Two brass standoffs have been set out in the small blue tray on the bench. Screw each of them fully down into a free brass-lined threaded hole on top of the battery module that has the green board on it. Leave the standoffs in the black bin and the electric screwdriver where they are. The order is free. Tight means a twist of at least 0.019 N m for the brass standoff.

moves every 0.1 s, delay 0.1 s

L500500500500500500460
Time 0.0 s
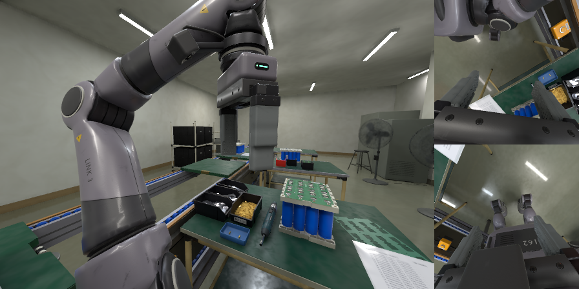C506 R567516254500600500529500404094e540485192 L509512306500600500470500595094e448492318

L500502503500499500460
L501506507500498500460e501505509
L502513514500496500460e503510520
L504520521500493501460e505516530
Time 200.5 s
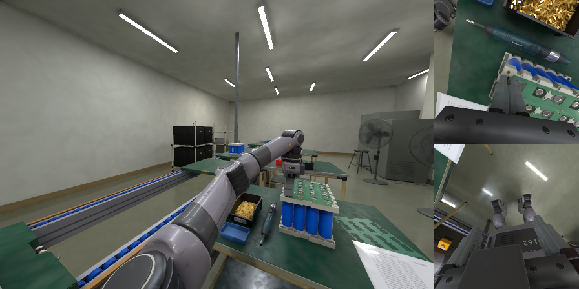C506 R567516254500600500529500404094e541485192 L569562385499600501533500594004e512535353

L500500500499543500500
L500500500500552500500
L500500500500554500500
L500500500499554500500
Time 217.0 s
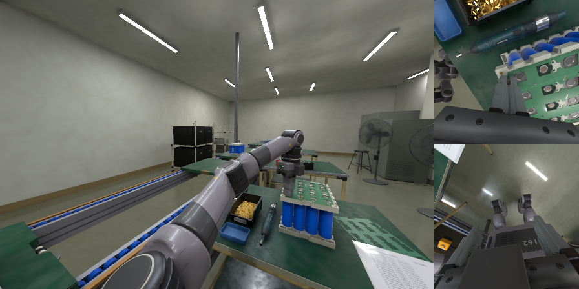C506 R567516254500600500530500404094e541485192 L569562385499600501591501541004e511535353

L500500500499554500500
L500500500499554500500
L500500500500554500500
L500500500500554500500
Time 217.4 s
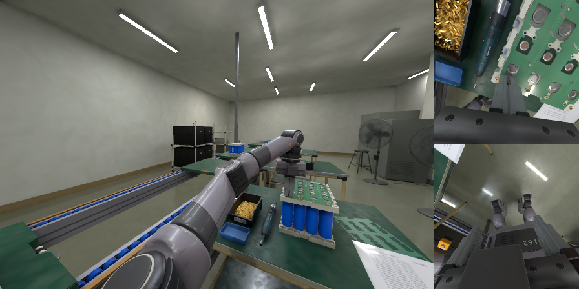C506 R567516254500600500529500404094e541485192 L569562385499600500596501471004e511535353

L500500500499554501500
L500500500499554501500
L500500500499554500500
L500500500499554500500
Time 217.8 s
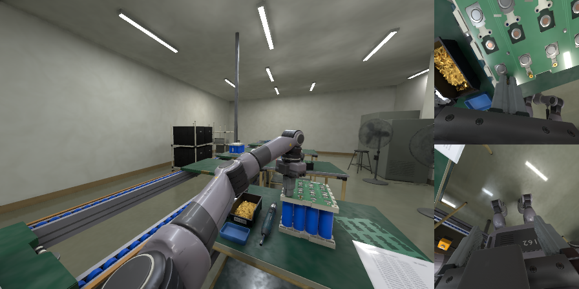C506 R567516254500600500529500404094e541485192 L569562385499600501537501407004e511534353

L500500500499554500500
L500500500499554500500
L500500500499554500500
L500500500500555501500
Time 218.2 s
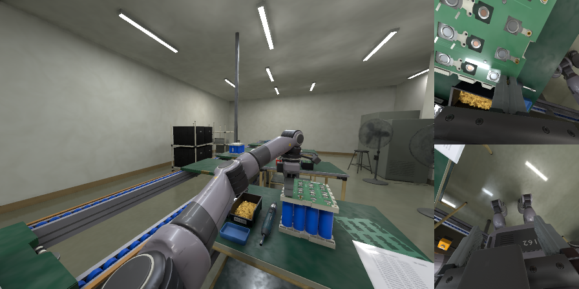C506 R567516254500600500529500404094e541485192 L569562385499600501459500409004e511534353

L500500500500555501500
L500500500499554500500
L500500500499554500500
L500500500499554501500
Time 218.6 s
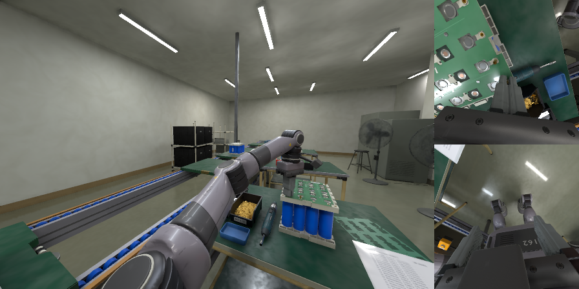C506 R567516254500600500529500404094e541485192 L569562385499600501406500467004e511534353

L500500500500554501500
L500500499500543500500
L500500500499521500500
hold
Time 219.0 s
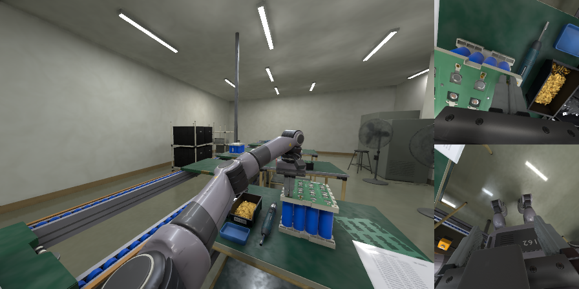C506 R567516254500600500529500404094e541485192 L569562385499600501408499539005e511534353

hold
L500500500501500500500
hold
hold
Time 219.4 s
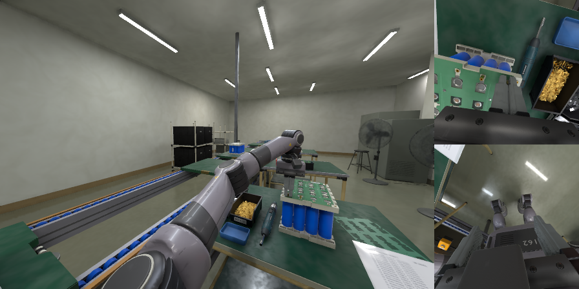C506 R567516254500600500529500404094e541485192 L569562385499600501410499543005e511534353

hold
L500500500500500500525
hold
hold
hold
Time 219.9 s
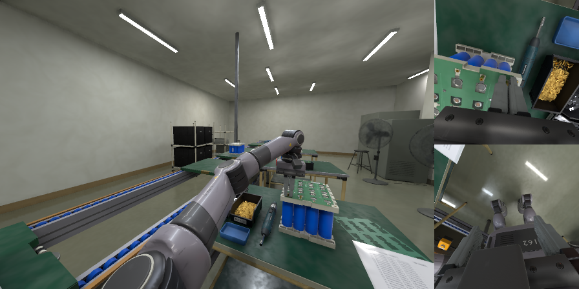C506 R567516254500600500529500404094e541485192 L569562385499600501410498543006e511534353

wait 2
L500499500
L500496500
L499491498
L497487496
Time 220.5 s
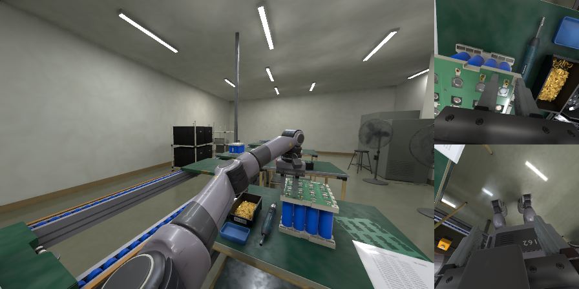C506 R567516254500600500529500404094e541485192 L569562385499600501410498543030e511534352

L494481492e494489500
L491476489e488482499
L489474487e484478498
L488476487e485479498
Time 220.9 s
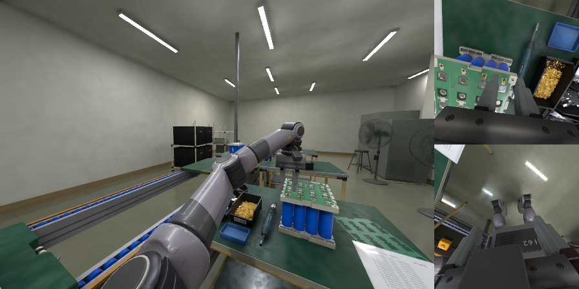C506 R567516254500600500529500404094e541485191 L567554382499600501410498543030e509529352

L490481489e487483498
L493487491499500500500e491489498
L496492495e494494498
L498497498
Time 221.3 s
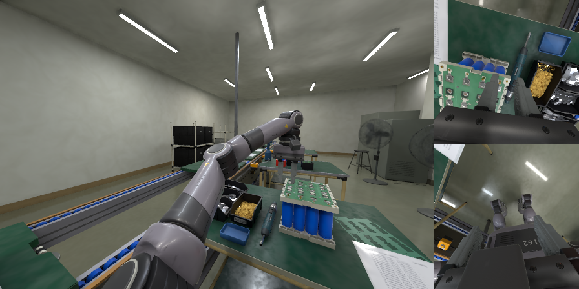C506 R567516254500600500530500404094e541485192 L562545377499600501410499543030e503522351

hold
hold
hold
hold
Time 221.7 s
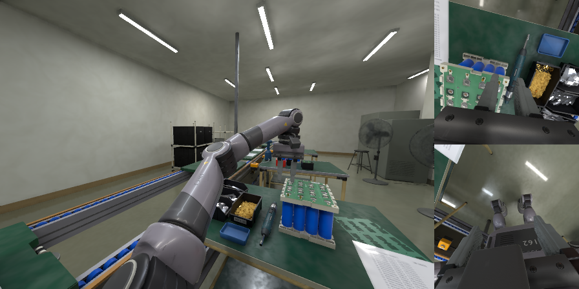C506 R567516254500600500530500404094e541485191 L562545377499600500410499543030e503521351

hold
hold
hold
hold
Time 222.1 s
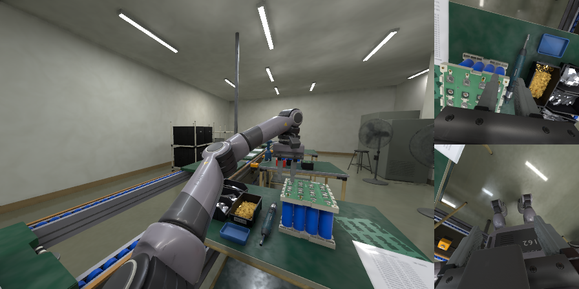C506 R567516254500600500530500404094e541485191 L562545377499600500410499543030e503521351

hold
hold
hold
hold
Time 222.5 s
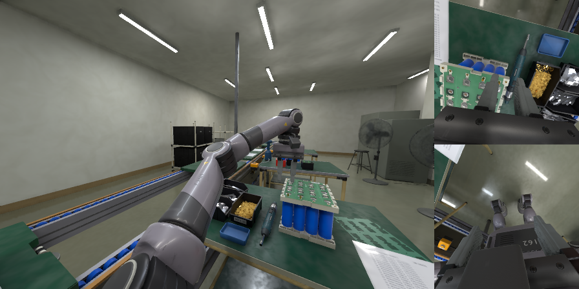C506 R567516254500600500529500404094e541485191 L562545377499600500410499543030e503521351

done
